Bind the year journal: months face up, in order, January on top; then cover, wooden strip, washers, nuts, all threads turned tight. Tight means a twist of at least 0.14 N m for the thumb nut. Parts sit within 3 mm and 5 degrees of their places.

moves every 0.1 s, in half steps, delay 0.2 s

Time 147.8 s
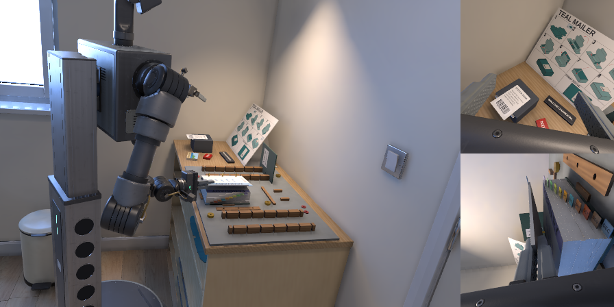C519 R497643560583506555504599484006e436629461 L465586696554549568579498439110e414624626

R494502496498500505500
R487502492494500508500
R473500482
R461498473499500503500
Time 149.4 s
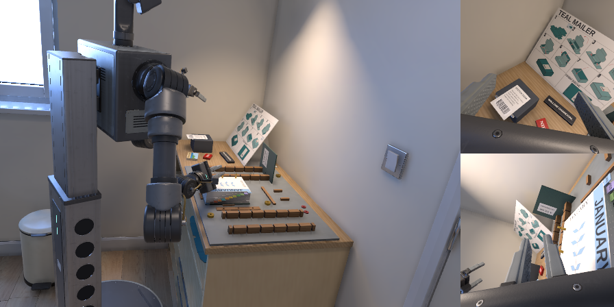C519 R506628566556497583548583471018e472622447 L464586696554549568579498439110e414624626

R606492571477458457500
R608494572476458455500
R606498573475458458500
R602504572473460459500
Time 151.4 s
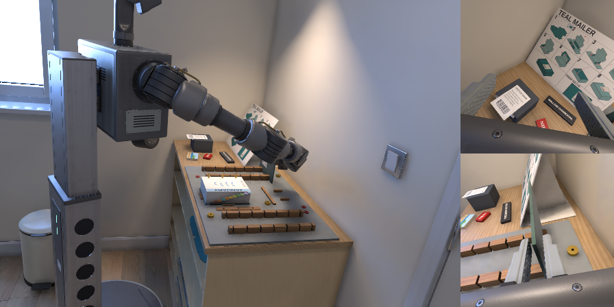C519 R565633626478534591597500524018e539584518 L465586696554549568579498439110e414624626

hold
R499500498
hold
hold
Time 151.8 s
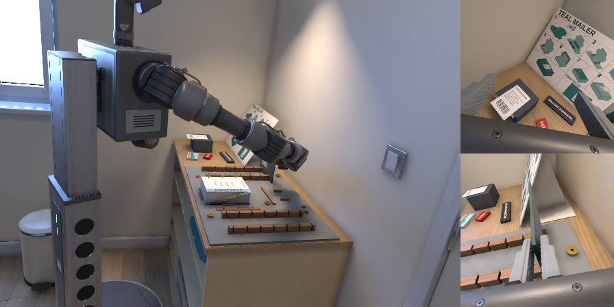C519 R565633626478534591597500524011e539583518 L465586696554549568579498439110e414624626

hold
R500498500
R500480500
R500458500
R500432500
R495416498501502504500
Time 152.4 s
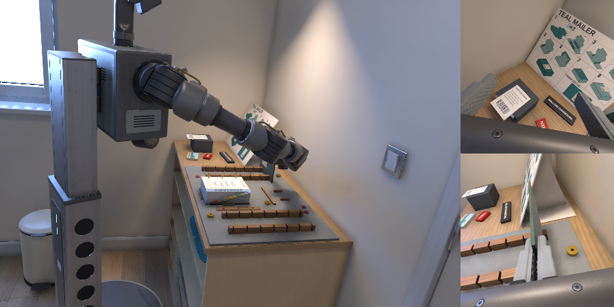C519 R565632626478534591597500524004e539583517 L465586696554549568579498439110e414625626

R485422488508508510500
R471440476515514518500
R457460462521522529500
R447470453525528536500
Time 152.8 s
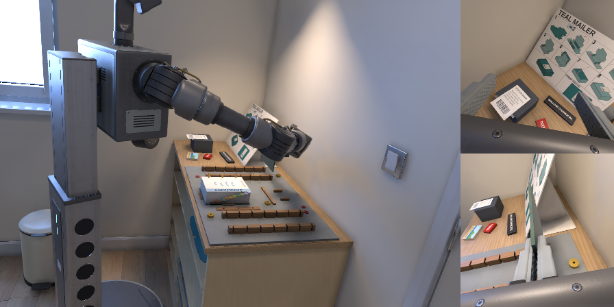C519 R564617626479532592598502521004e543579509 L465586696554549568579498439110e414624626

R436482444529532541500
R429492438532534542500
R423504432530536544500
R419510427531536546500
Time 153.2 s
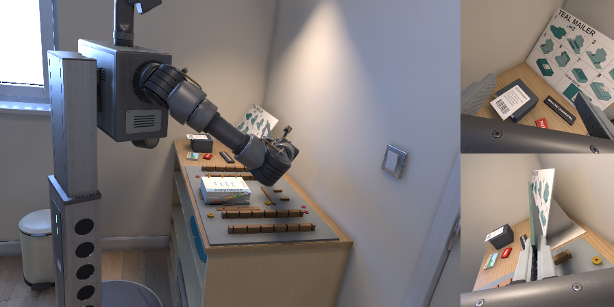C519 R553610616493513599597524504004e536594488 L465586696554549568579498438110e414624626

R417518425531534546500
R415526422529536545500
R415530420529536545500e366572450
R416536417529536545500
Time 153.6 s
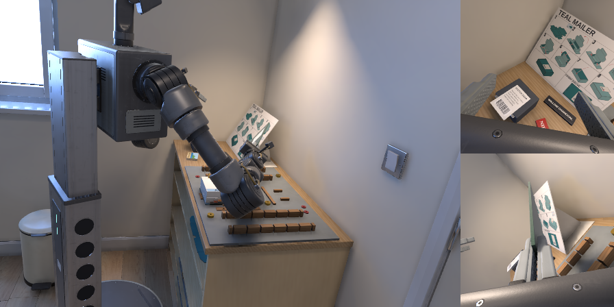C519 R536612600519493598582556488004e515612470 L465586696554549568579498438110e414624626

R416540419527536546500
R417544421527538546500
R422546423526538544500
R425550427524538545500
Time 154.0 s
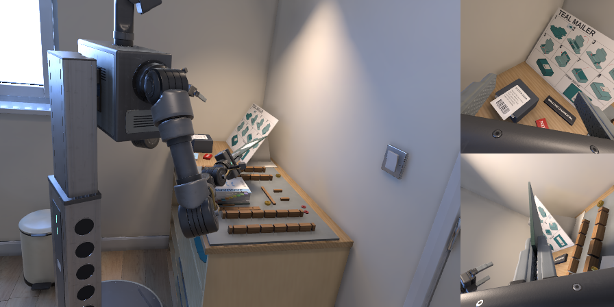C519 R519619582548487587554583483004e484626459 L465586696554549568579498438110e414624626

R433550437523534543500
R440552443524532538500
R452552453521526531500
R462548465518520526500
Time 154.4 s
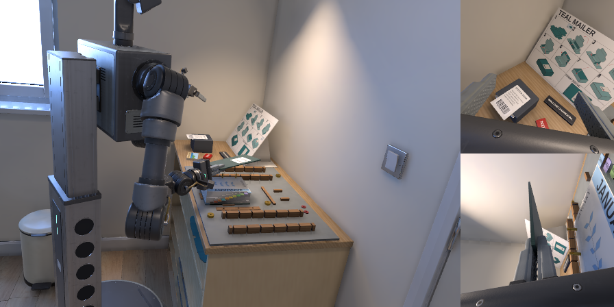C519 R504629566573493568519598489004e450629457 L464586696554549568579498439110e414624626

R481536481509512514500
R494524496
R500514500500500500500
R500508500
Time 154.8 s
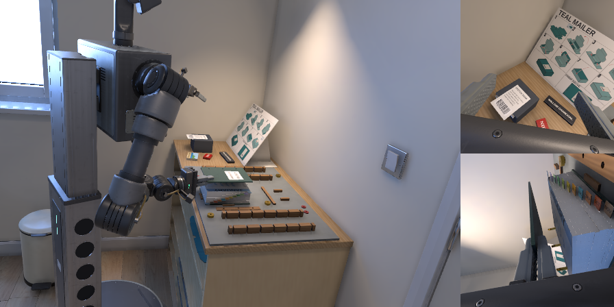C519 R496638558583500556500600500004e433627459 L464586696554549568579498439110e414624626

hold
hold
hold
hold
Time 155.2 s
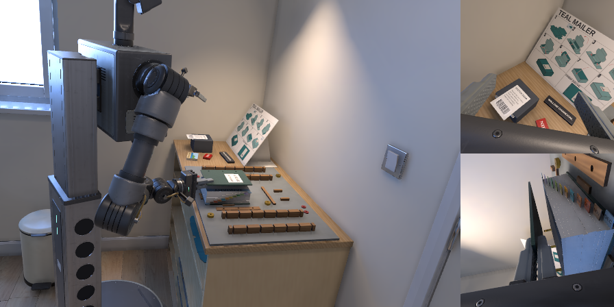C519 R496641558583500556500600500004e433627459 L465586696554549568579498439110e414624626

R503502501
R504506501
R503512501
R501514502
R500506500491500499500
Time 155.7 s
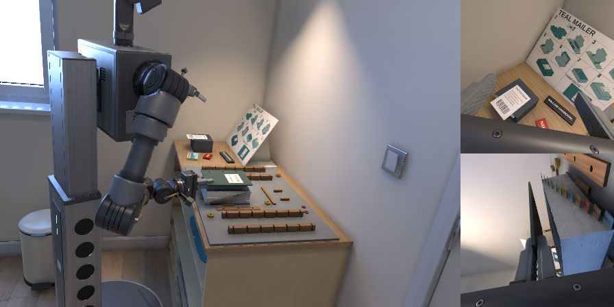C519 R497641559583500556500600500004e434628459 L465586696554549568579498439110e414624626

R498496501482500496500
R499492503479500495500
R499490503481500494500
hold
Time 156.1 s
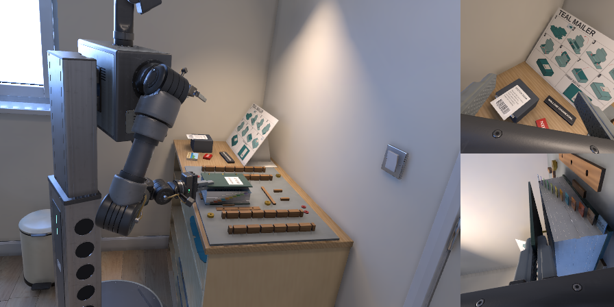C519 R497643559583503556501600493004e434628459 L465586696554549568579498439110e414624626

hold
hold
R501500502498500501514
hold
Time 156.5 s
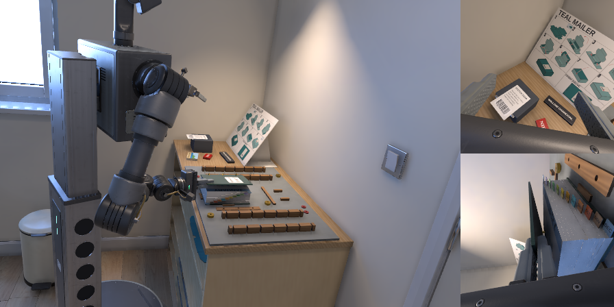C519 R497641559583506555504599484004e433628460 L465586696554549568579498439110e414624626

hold
hold
R497500497499500503500e505500496
R491500493496500506500
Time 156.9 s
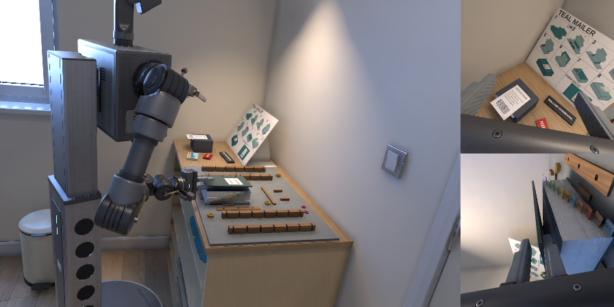C519 R497641559583506555503599484018e433628460 L465586696554549568579498439110e414624626

R481500488496500508500
R467498478498500505500
R458494472
R456490471
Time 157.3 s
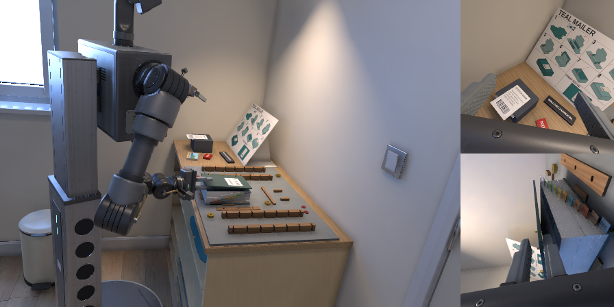C519 R495642558583510555500598482018e432627458 L465586696554549568579498439110e414624626

R462480475
R470464481
R481464488
hold
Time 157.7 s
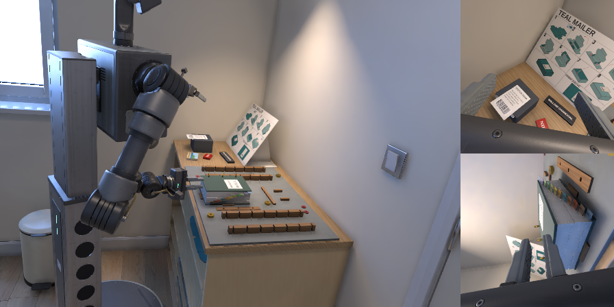C519 R486639552583511555499598481018e426622453 L464586696554549568579498439110e414624626

hold
hold
hold
R520504503515490518514
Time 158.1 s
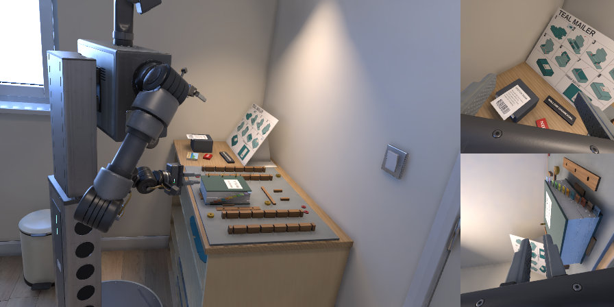C519 R483635550583511555499598481018e424620451 L464586696554549568579498439110e414625626

R544510506530480536500
R566510506536476547500
R575510509532478550500
R579508514528484556500
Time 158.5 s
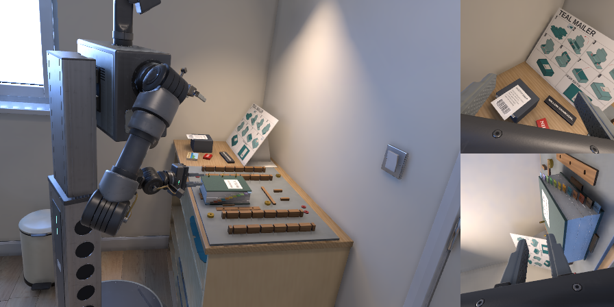C519 R488636551577515562488599491032e433620446 L464586696554549568579498439110e414624626

R578504517523490560500e658482480
R576502518517498560500
R574502518511504562500
R567500517505514562500
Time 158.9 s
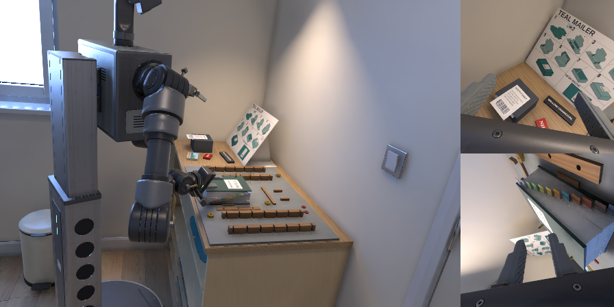C519 R504637554560528575450586508032e464619440 L465586696554549568579498439110e414624626

R560498515498522560500
R552496509493528553500
R544494506492532543500
R532494501494530532500
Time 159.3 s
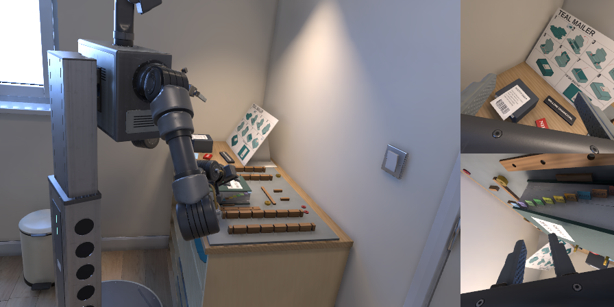C519 R519637558549549572419556518032e492613443 L465586695554549568579498439110e414624626

R523494498497524520500
R515496499499520515500
R509496501499518515500e590430532
R516498497503522516500e606402535
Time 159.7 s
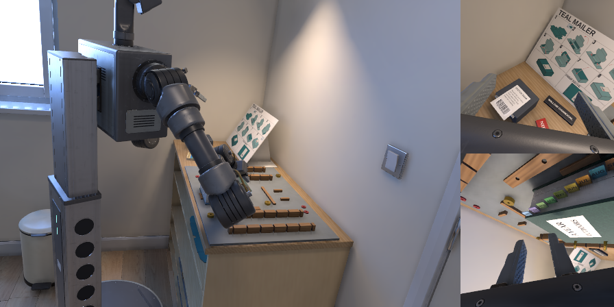C519 R527636558550564559413537533032e511605450 L465586696554549568579498439110e414624626

R530504489509528518500e597394534
R535512485516528522500e564410518
R538516482521526524500e528438490
R536524483521522531500e513454483
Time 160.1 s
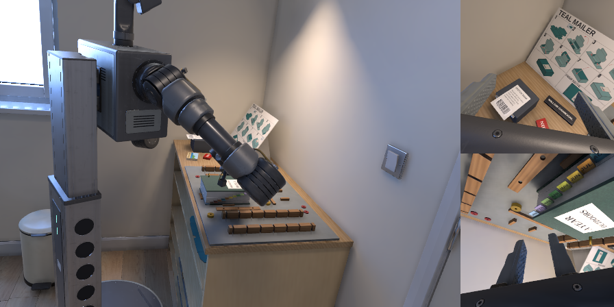C519 R532635558552568552417526549032e530588457 L465586696554549568579498439110e414625626

R538528487518520538500e518452490
R539534490510520545500e524454508
R536540494501524551500e529462528
R525542493488528551500
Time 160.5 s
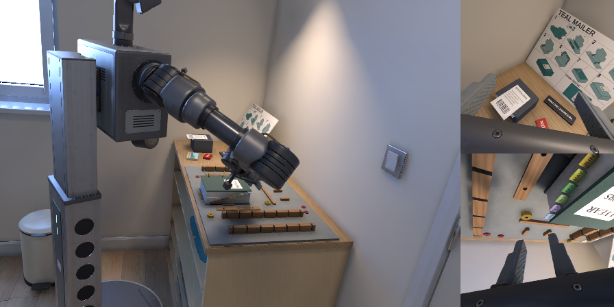C519 R540640555546571554424500565032e535576455 L464586695554549568579498439110e414625626

R515542495476532551500
R503538497465534546500
R494534500460536542500
R484528502456536539500e528488628
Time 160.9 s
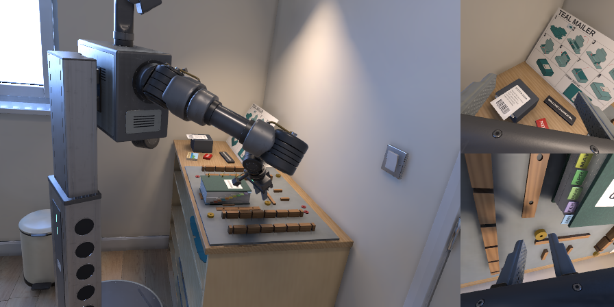C519 R546649553526587541443480579032e541570465 L465586695554549568579498439110e414625626

R479520501455534535500e522476628
R482512502464526525500e513476604
R490504501483514512500e505486551
hold
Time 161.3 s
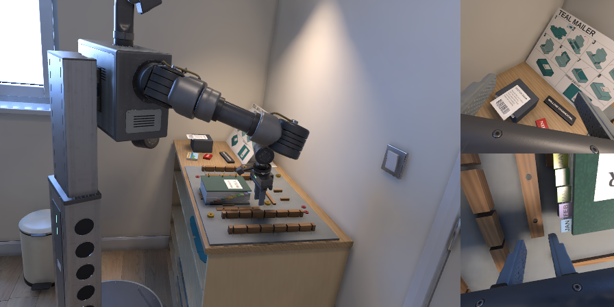C519 R544655553505600508470494595032e547568491 L465586696554549568579498439110e414624626

hold
hold
R499522503
R499540503
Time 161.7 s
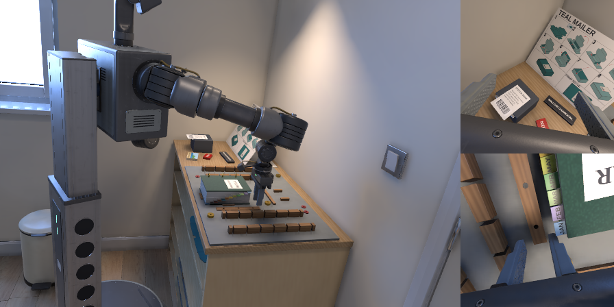C519 R543655553500600500476500597032e548566497 L465586695554549568579498439110e414624626

R500538500
R501524497
R499512498
hold
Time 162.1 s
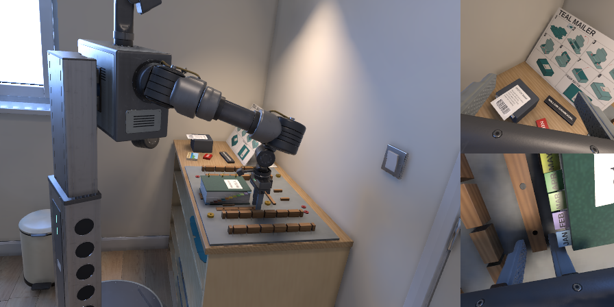C519 R543661553500600500476500597032e547569498 L465586696554549568579498439110e414624626

hold
hold
R500502500500500500468
hold
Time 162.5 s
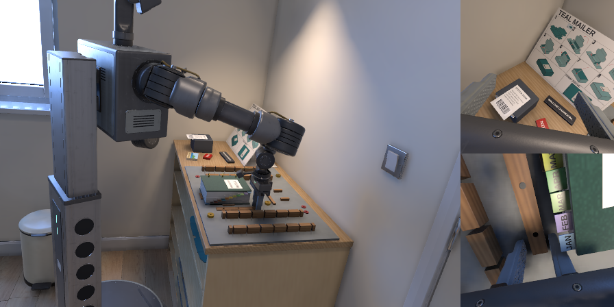C519 R543663553500600500476500597032e547570498 L465586696554549568579498439110e414624626

hold
hold
R499502498
hold
R499500498
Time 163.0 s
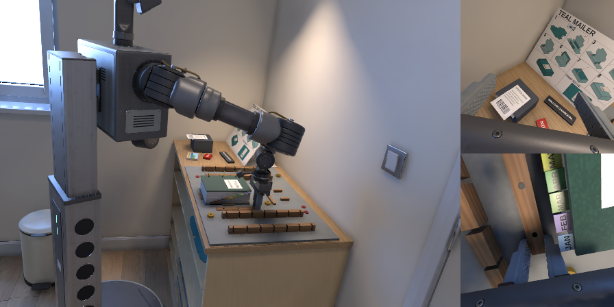C519 R543663553500600500476500597021e547570498 L464586696554549568579498439110e414624626

R499488498
R500472500
R500454500e510464499
R500446500500496500500e512450498
R507444502507476502500e510450481
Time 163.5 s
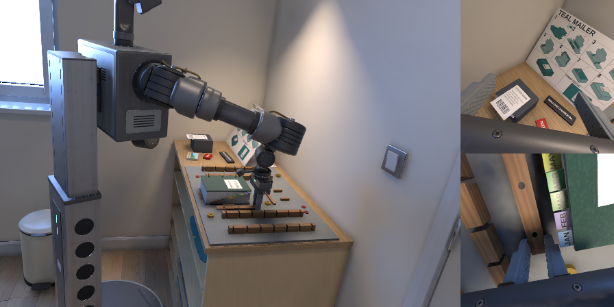C519 R543661553500600500476500597021e547569497 L465586696554549568579498439110e414624626

R508446506515452501500
R500452513520430502500
R487456524520414502500
R466464537520404502500
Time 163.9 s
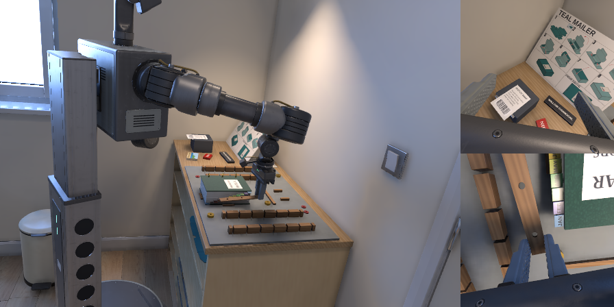C519 R544648554500600506459495591021e549559493 L464586696554549568579498439110e414624626

R449470548517396500500e503482516
R436476554516394498500e504484541
R427480558514392497500e502488561
R418488556513392493500e499494575
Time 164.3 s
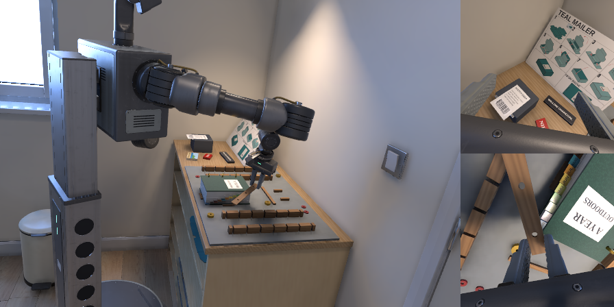C519 R537640560490598516411484542021e550555492 L465586695554549568579498439110e414624626

R412490557510392492500e494490591
R408492552509394488500e488488600
R407494550508392487500e480488611
R410500545505394485500e472488612
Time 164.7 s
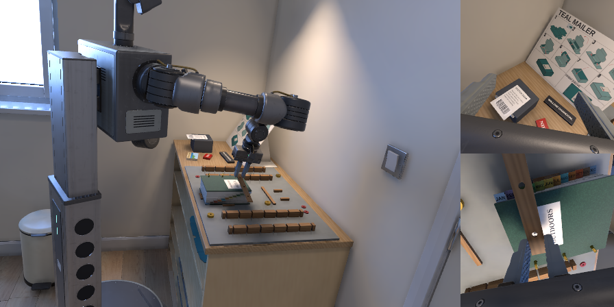C519 R520637573481597514408488464021e549553507 L465586696554549568579498439110e414624626

R412502539504396482500e462482620
R418504533505402479500e453470618
R428508525503410478500e444464613
R439510519500424481500e442472599
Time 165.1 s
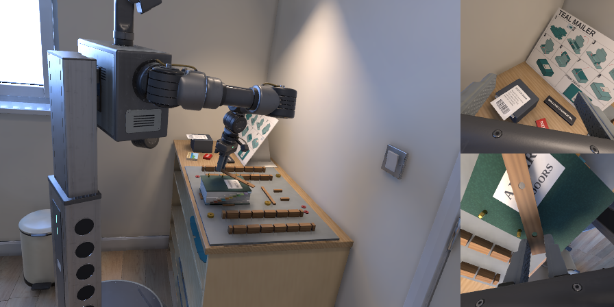C519 R500637582485599505462499408021e543550532 L465586696554549568579498439110e414625626

R452512513498440484500e448492580
R475510507499466490500
R494508500
hold
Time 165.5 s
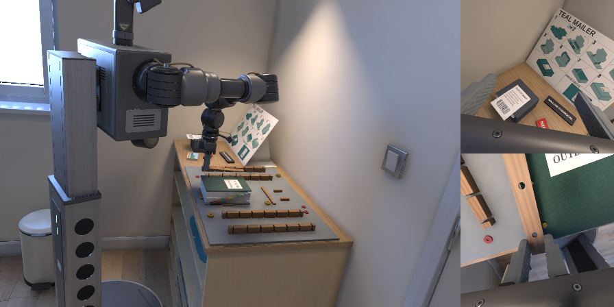C519 R487639587499600500519500402021e531544553 L464586696554549568579498439110e414624626

R501502497501500502500
hold
hold
R507500483
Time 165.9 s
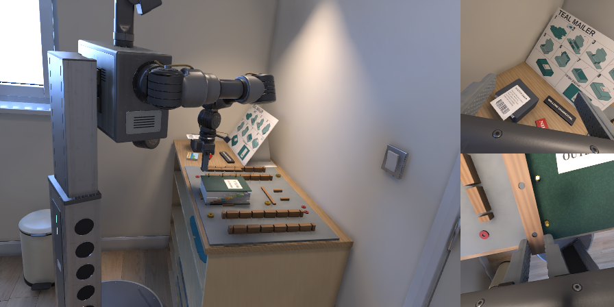C519 R486640587500600500524500403021e530545555 L465586696554549568579498439110e415625626

R514504468
R512508474
R505510490
R500512500
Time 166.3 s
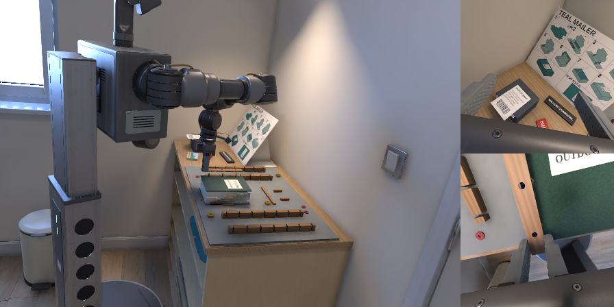C519 R487640584500600500524500403021e532545552 L464586696554549568579498439110e415625626

R499512503
R500510500
R499510498
hold
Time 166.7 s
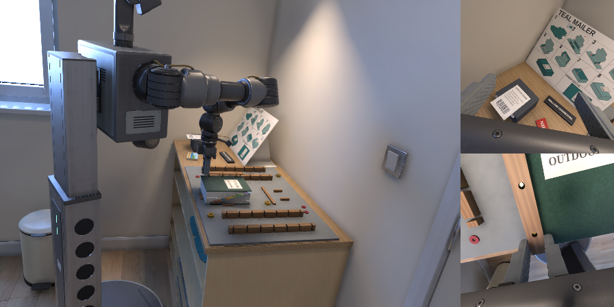C519 R488643583500600500524500403021e533547551 L464586696554549568579498439110e415625626

R500502500
hold
hold
R500500500
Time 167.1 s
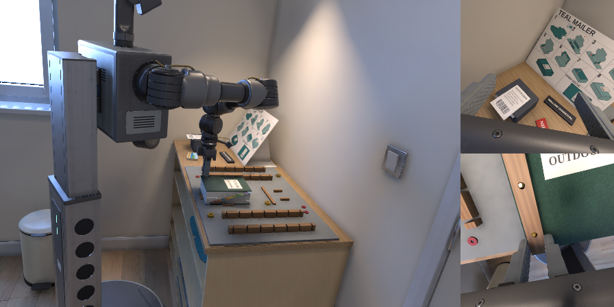C519 R488644582500600500524500403021e533549551 L465586696554549568579498439110e415625626

R501502502
hold
R498506501
R500512500
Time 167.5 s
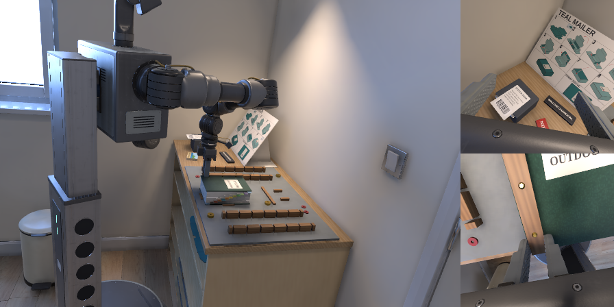C519 R488644583500600500524500403021e533549551 L465586696554549568579498439110e415625626

R500518500
R500520500501500502500
hold
hold
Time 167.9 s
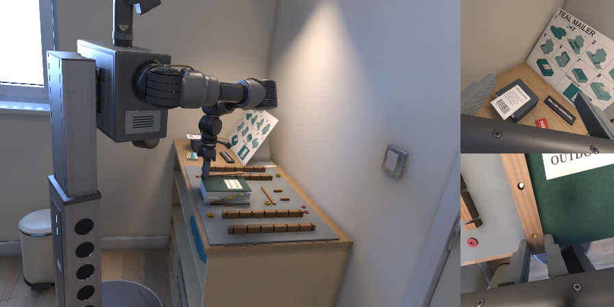C519 R488645583501600500524500403021e532549551 L464586695554549568579498439110e415625626

hold
R500500500
R500486500
R500468500
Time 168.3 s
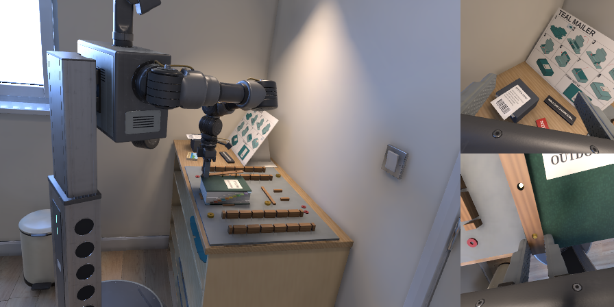C519 R488646583500600500524500403021e533550551 L464586695554549568579498439110e415625626

R496464501
R490470514
R485480529499500498500
R490490525
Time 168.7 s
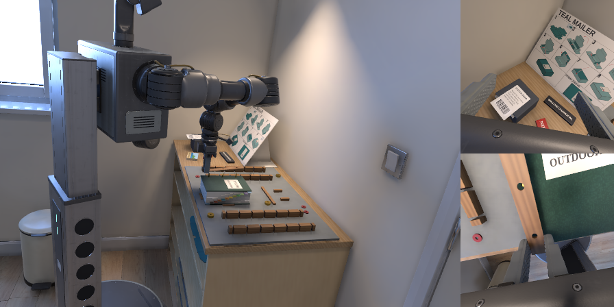C519 R488640583499600500524501403021e533546551 L465586696554549568579498439110e415625626

hold
R500500500
hold
hold
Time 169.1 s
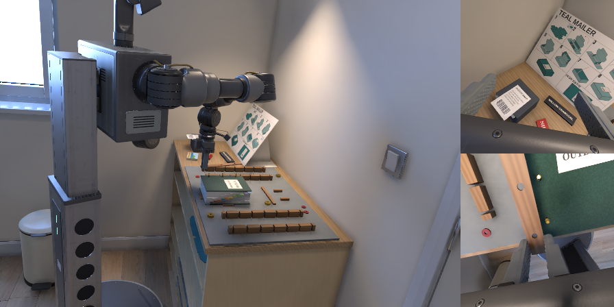C519 R486638587500600500524500403021e530544554 L464586696554549568579498439110e415625626

hold
R504504492498500507500
R509510482498500513500
R513514476499500515500
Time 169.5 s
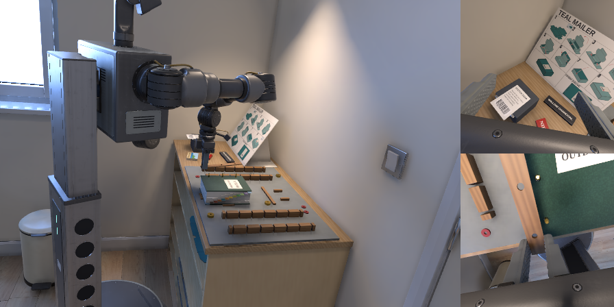C519 R486638587500600500524500403021e530544554 L465586696554549568579498439110e415625626

R511514477499500515500
R506512487
R501510497e502504495
R498512501500500500500e500500500
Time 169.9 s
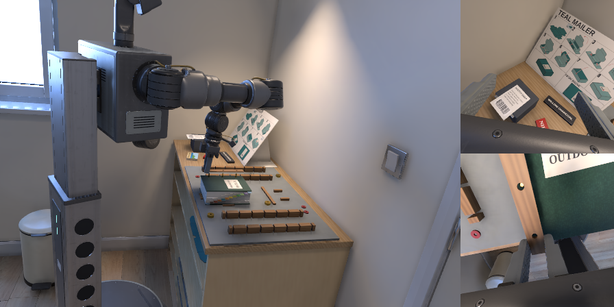C519 R489641582489599499524502403021e536548546 L465586695554549568579498438110e415625626

R498512501e501506497
R499512498
R501510497
hold
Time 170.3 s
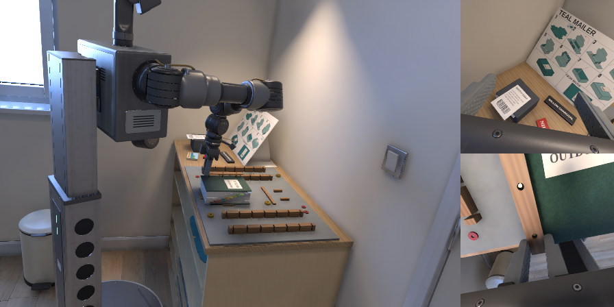C519 R488643583489599499524502403021e537549545 L464586696554549568579498439110e414625626

hold
hold
hold
R500500500
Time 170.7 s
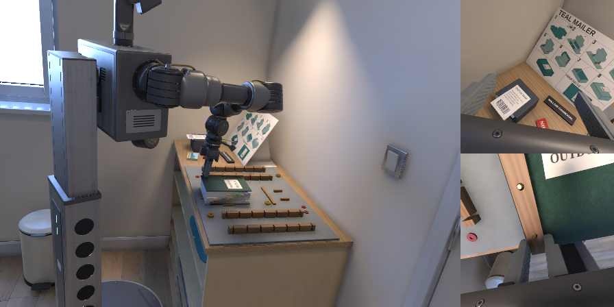C519 R488644582488599499524502403021e537550545 L465586696554549568579498439110e414624626

R500502500
R500504500
R500506500
R500512500
R500518500
hold
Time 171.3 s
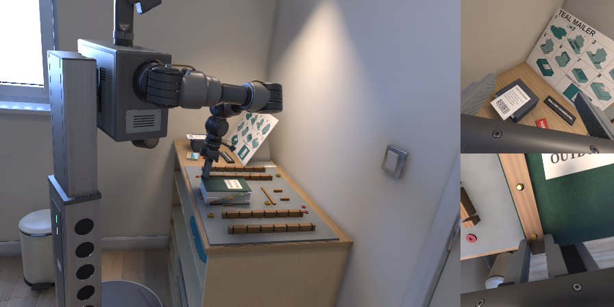C519 R488645582489599499524502403021e536551545 L465586696554549568579498439110e414624626

R500518500
hold
hold
hold
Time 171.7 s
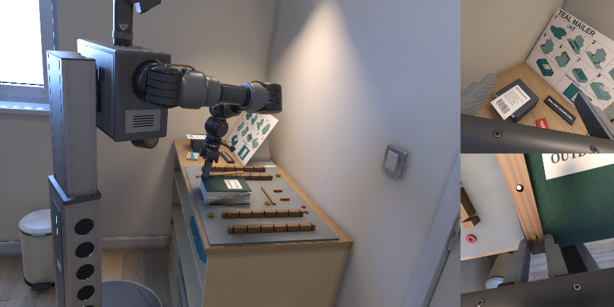C519 R488646582489599499524502403021e536551545 L464586695554549568579498439110e414624626

R500504500503498501510
R500502500503498501505
hold
R500502500500500500500
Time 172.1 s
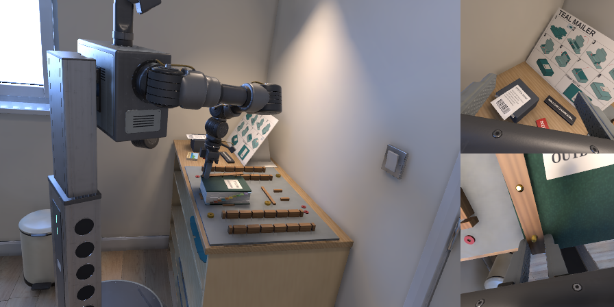C519 R488646582489599499525502403021e536552546 L464586696554549568579498439110e414625626

R501502496
hold
R500502500
R498502505
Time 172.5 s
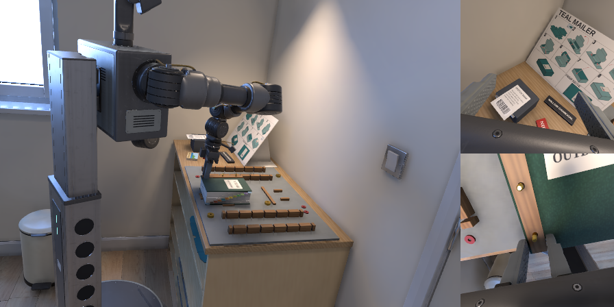C519 R488646582489599499525502403025e536552545 L464586696554549568579498439110e414624626

R499502503
R500502500
hold
hold
